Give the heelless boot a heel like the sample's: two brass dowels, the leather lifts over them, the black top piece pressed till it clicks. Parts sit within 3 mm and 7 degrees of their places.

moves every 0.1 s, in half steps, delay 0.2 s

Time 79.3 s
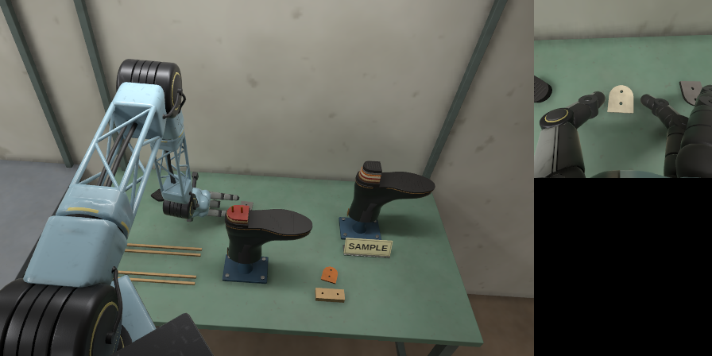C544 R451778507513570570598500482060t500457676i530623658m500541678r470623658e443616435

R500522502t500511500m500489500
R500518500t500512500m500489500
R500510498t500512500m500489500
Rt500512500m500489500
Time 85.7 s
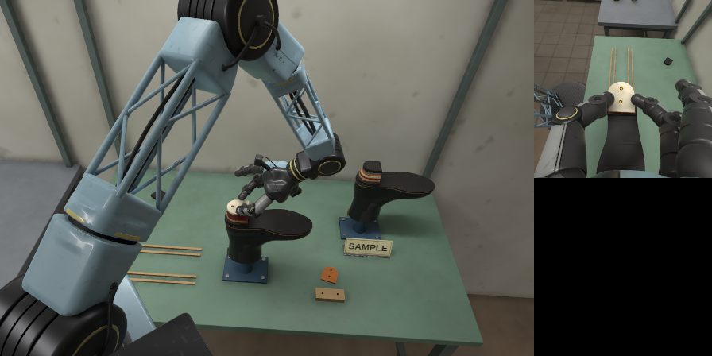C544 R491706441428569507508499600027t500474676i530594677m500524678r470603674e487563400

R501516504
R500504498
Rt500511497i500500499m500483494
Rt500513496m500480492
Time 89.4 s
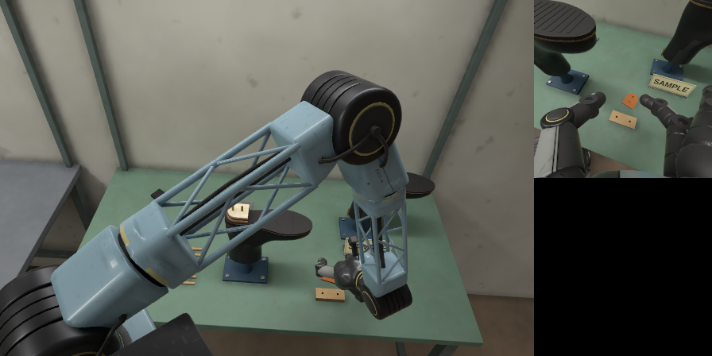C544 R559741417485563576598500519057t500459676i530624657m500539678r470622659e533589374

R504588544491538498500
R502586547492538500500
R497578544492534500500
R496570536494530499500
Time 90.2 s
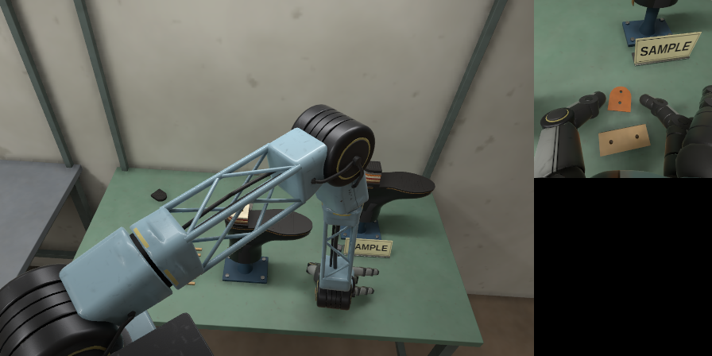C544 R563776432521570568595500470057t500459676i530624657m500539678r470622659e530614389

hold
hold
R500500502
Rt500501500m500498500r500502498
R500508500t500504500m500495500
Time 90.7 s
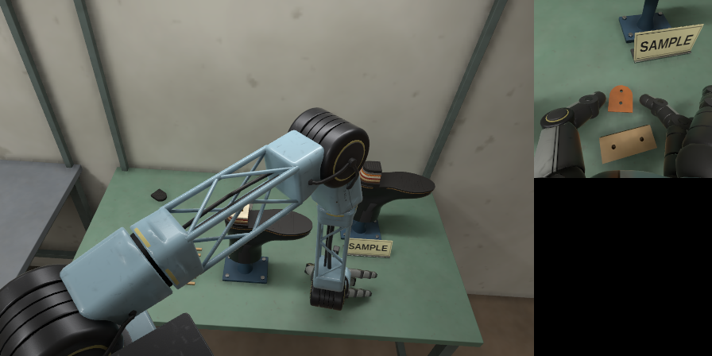C544 R562778432523570567595500468057t500459676i530624657m500539678r470622659e530615390

R500516500t500508500m500492500
R500522502t500510500m500490500
R500520502t500512500m500489500
R500514500t500512500m500489500
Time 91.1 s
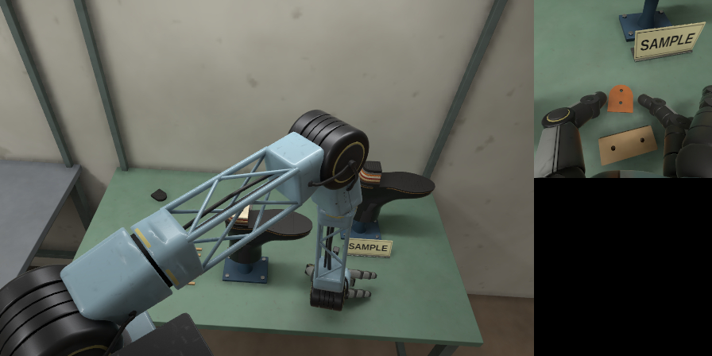C544 R563780432523570567595500468046t500463676i530624657m500533678r470621660e530618390

Rt500512500m500488500
Rt500507500m500494500
Rt500502499m500496498
Rt500508496i500496504m500484493r500501499
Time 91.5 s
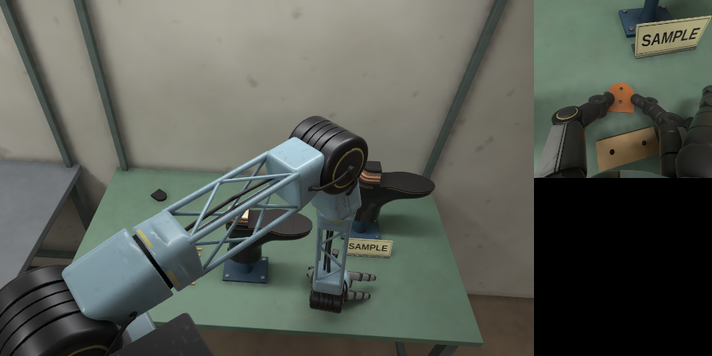C544 R563782433523570567595499468025t500475676i530624657m500523679r470621660e530620390

Rt500515494i500493506m500474489r500497502
Rt500520492i500493506m500469486r500493505
Ri500492506r500491507
R496502501500500502500i500492506r500492506
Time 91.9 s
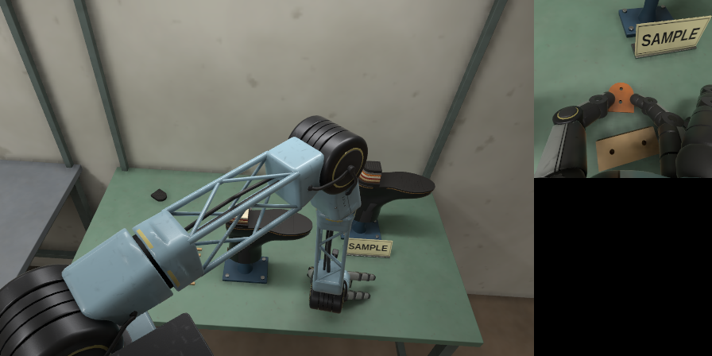C544 R563782432524570567595499468024t500474676i530620661m500522679r470620661e530620390

Ri500492506r500493505
R497504503i500492505
Ri500492505r500494504
hold
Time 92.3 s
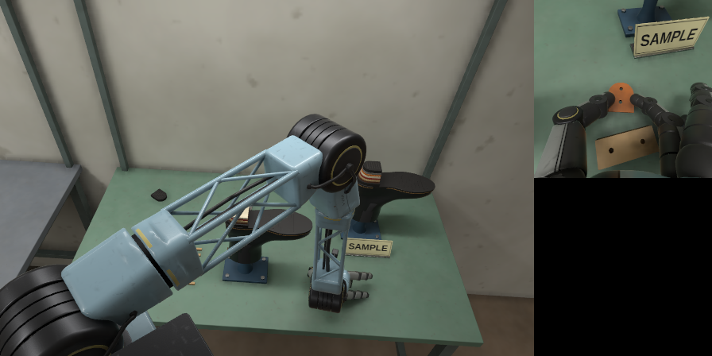C544 R563782432525571566595498467024t500474676i530611668m500522679r470614666e529619391

R497494503i500494503
R497482503503498505500
R502464502503488505500i500496502
R510446500503478503500t500519493i500495502m500471487r500502499
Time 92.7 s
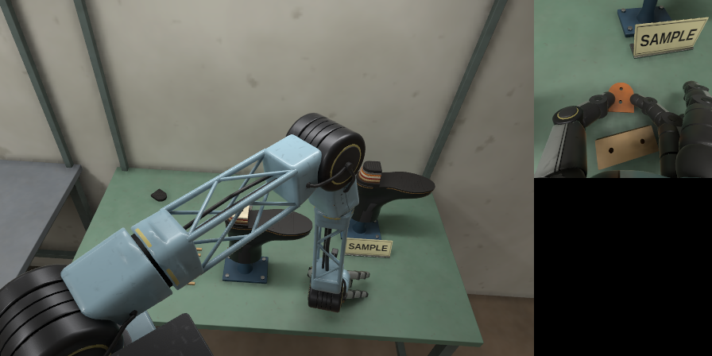C544 R563782432525571566595497467024t500474676i530603673m500522679r470610669e529619391

R520430500502470502500
R524422499502464502500t500520492i500496502m500469486e514444462
R531420499504460501500
R533420499504458501500i500498501
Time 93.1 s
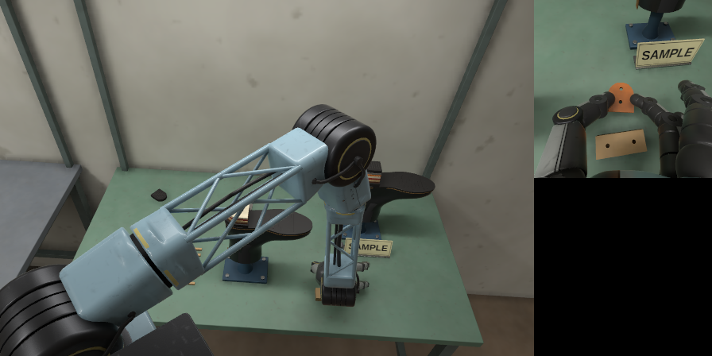C544 R564771433515570570598499480024t500474676i530597675m500522679r470606672e532610386

R533420501504458501500
R531422501504460501500
R527420502504460501500
R525418501504458501500
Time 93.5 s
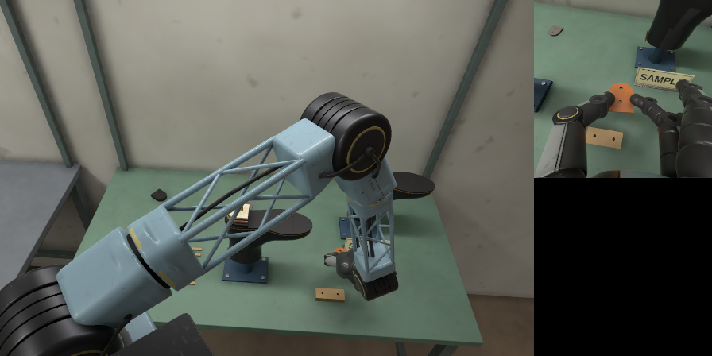C544 R571753433491568573599499513024t500474676i530594677m500522679r470607671e533598378

R516414500502458502500
R508410500502460502500
R492404502502460502500
R478398501500460502500e478454501
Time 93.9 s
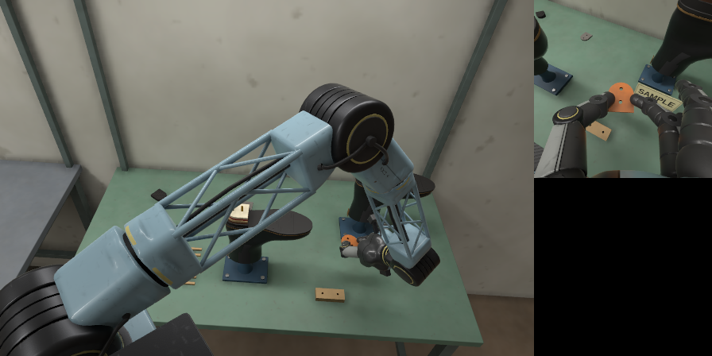C544 R575738433472566569593499538024t500474676i530594677m500522679r470608671e532594378

R456402504498460500500e469446507
R436408506500460500500e458440514
R418424510500462500500e451444521
R407438513498462498500e446448526
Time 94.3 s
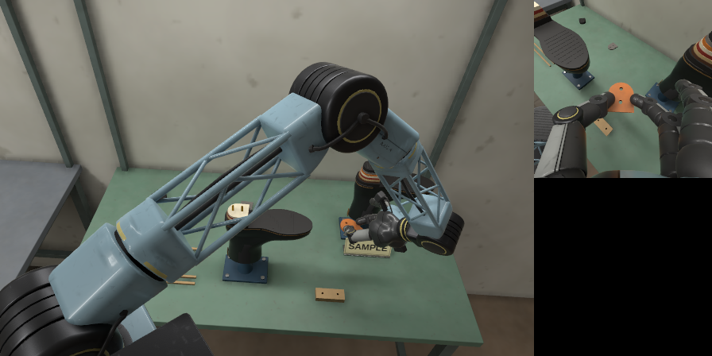C544 R570717433454566559578499562024t500474676i530594677m500522679r470608671e527584379

R399454515498460498500e445454529
R393466518498458498500e445464531
R392478520498458498500e446472535
R390484523498458498500e445476537
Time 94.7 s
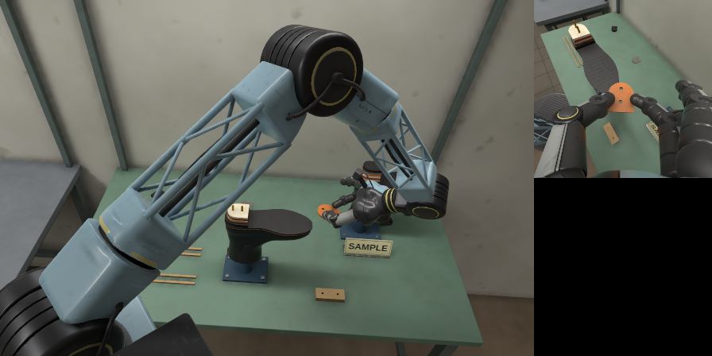C544 R551704435441568544558499581024t500474676i530594677m500522679r470608671e516573384

R388490523498458498500
R390496523500460498500
R400500520500464498500
R413502515500468500500t500519493m500471487
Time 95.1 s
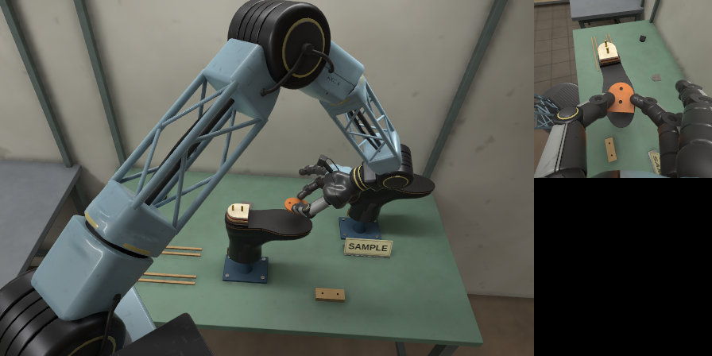C544 R525700439432570521528499596024t500474676i530594677m500522679r470608671e501566393

R435502511500476500500t500517494m500474489e469494517
R456502506500484500500t500511496i500499500m500482493r500499500
R476502501t500509497m500485495
hold
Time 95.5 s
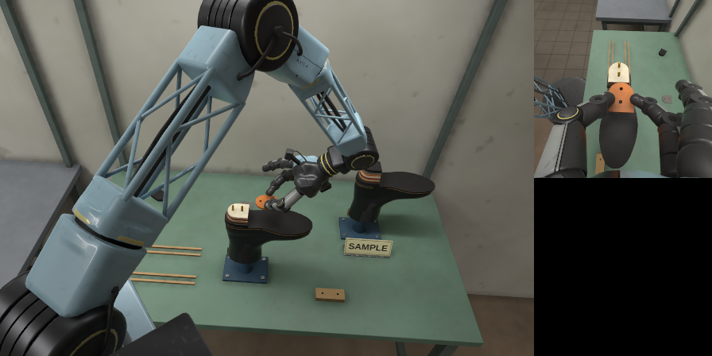C544 R508701442430571507508499600024t500474676i530594677m500522679r470607671e493564397

Ri500501500r500496502
Rr500494503
R498498498
R473500500r500495502
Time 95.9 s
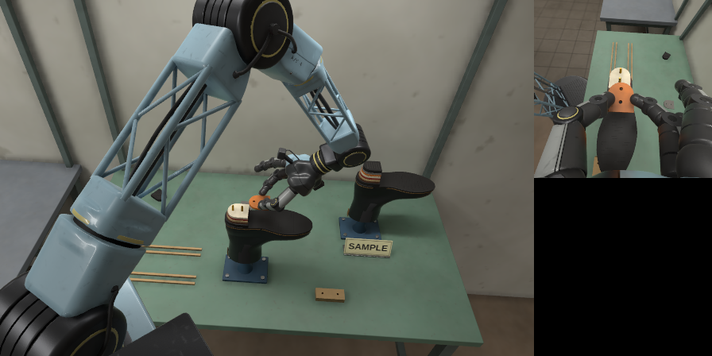C544 R506701442429571505506499600024t500474676i530594677m500522679r470605671e493564398

R445504500500502500500r500495502
R433506501
R441508501r500497501
R461508501e488492501
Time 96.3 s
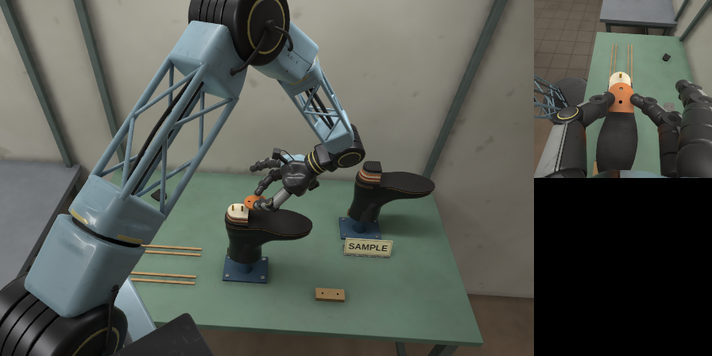C544 R501702442429570506507499600024t500474676i530594677m500522679r470598675e490563398

R479508499500502500500
R492510500
R496516499
R498514500
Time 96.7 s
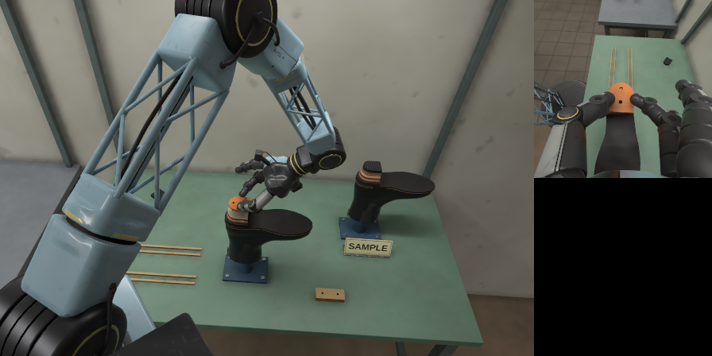C544 R492703442429571506508499600024t500474676i530594677m500522679r470595676e487560398

hold
hold
hold
hold
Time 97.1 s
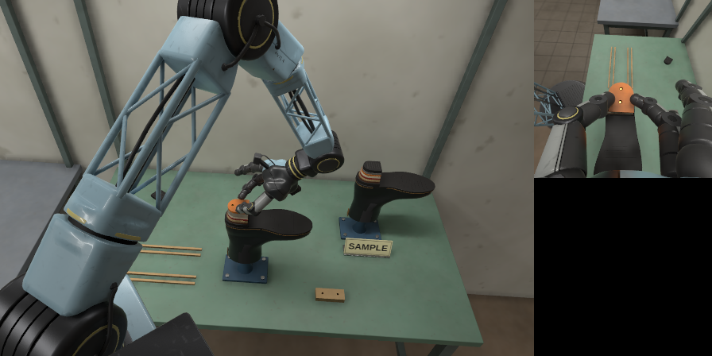C544 R491706442429570506508499600024t500474676i530594677m500522679r470595676e487562399

R500512500500498500500
R500522500500496500500
R498520500500496500500
R500512500
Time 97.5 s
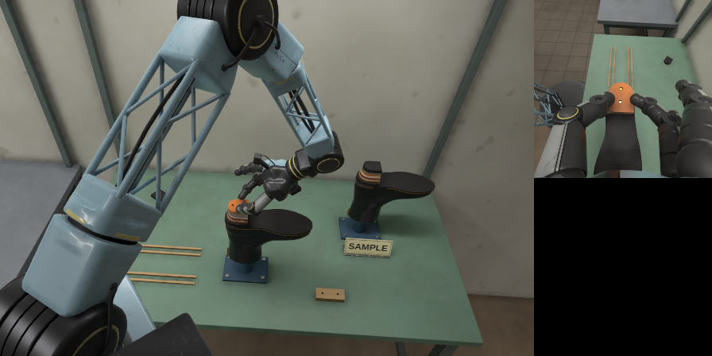C544 R491707442429571506508499600024t500474676i530594677m500522679r470595676e487563400

hold
Rt500511496m500482493
Rt500513495m500479491
Rt500515494m500476490
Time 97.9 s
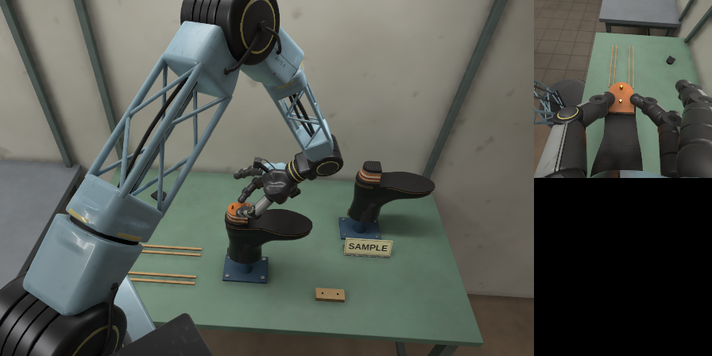C544 R491709442429570505506499600024t500474676i530594677m500522679r470595676e488565401

Rt500517494m500473489
Rt500519493m500471487
Rt500520492m500469486
hold
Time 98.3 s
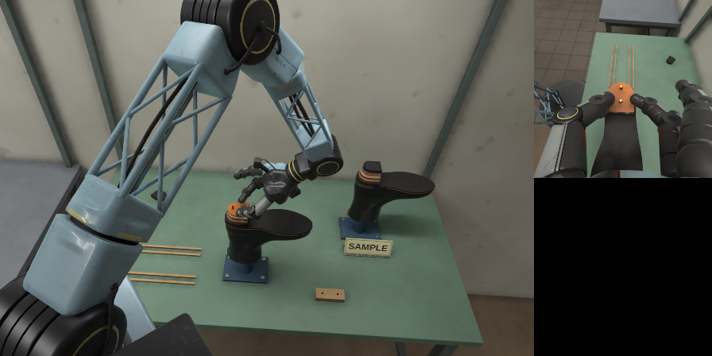C544 R491709442429570505506499600024t500474676i530594677m500522679r470595676e488565401

hold
R500500500m500470486
R500498500t500512495i500507496m500479491r500506497
R498490500t500496499i500517491m500501497r500516491
R498478502t500483500i500522486m500518499r500522487
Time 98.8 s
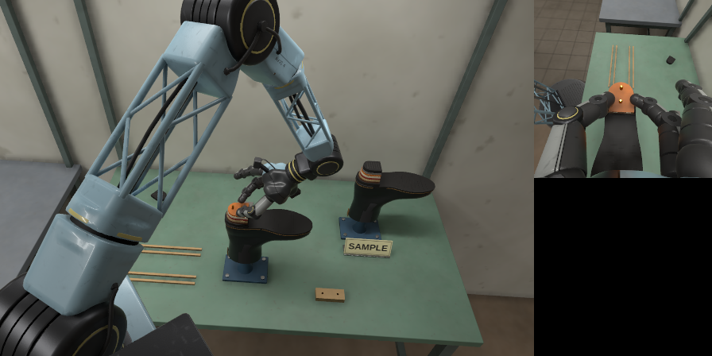C544 R491709442429570505506499600024t500474676i530594677m500522679r470595676e488565401

R501460514t500481500i500520486m500523500r500518489e493480487
R505448532498502502500i500515488m500519501r500512491e492480490
R510454561499502504500t500492500i500508493m500508500r500509493e497500503
R511474588500502508500t500497500i500504497m500502500
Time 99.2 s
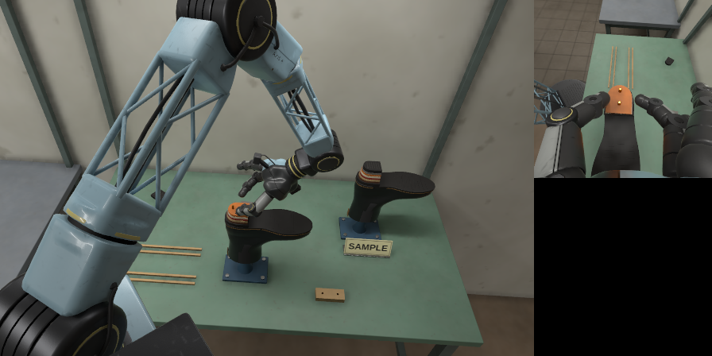C544 R491703444429570505506499600056t500460676i530618662m500539678r470617663e486561399

R513498602500502510500i500502499
R513518604502504510500
R509538596502504508500
R506554589501504506500e527588537
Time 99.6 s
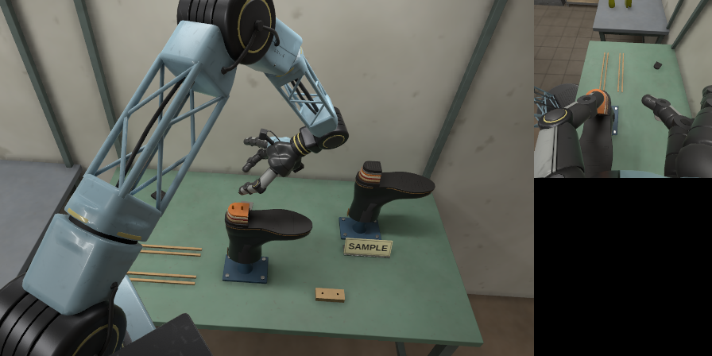C544 R494699463426567505507500600064t500455676i530625656m500543678r470625657e488571406

R503570579503504503500
R504580571502506502500
R500586564502506498500
R499592560501504494500
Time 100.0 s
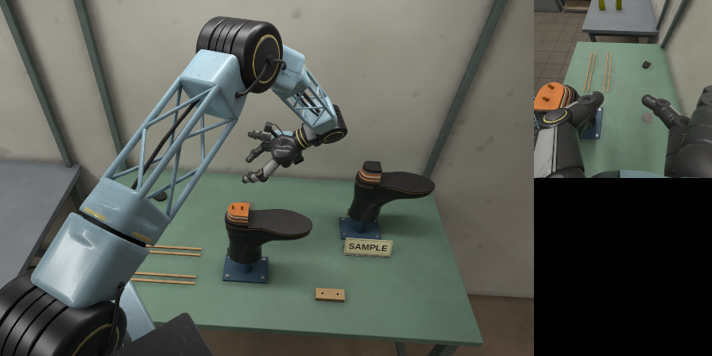C544 R495711481423564507509500600064t500455676i530625657m500543678r470625657e492591414

R500594555502504491500e502586526
R499596551502504489500e497584523
R500596545501506485500e489576523
R497598544500504484500e484578522
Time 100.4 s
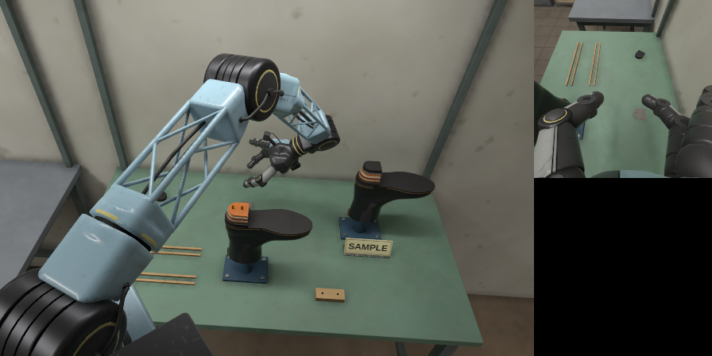C544 R495727492425566508511500599064t500455676i530625657m500543678r470625657e492606419

R497598544500504482500e478574519
R499600539500504480500e474578522
R498602537500504480500e471578517
R495600534500504480500
